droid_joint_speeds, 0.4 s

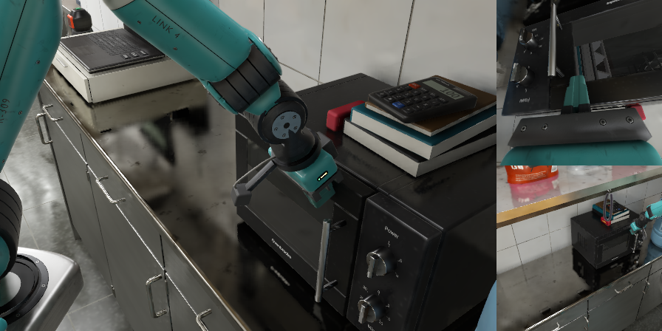R joints 61 21 121 -6 10 -10, 478 -497 251, 32 -37 -87, 76 66 0, 0. Torso joints 952. Camera -123 -497 682, 83 16 -54, 19 -98 0

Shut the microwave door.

[0.02, -0.03, 0.04, -0.01, -0.01, -0.01, 1.00, 0.000]
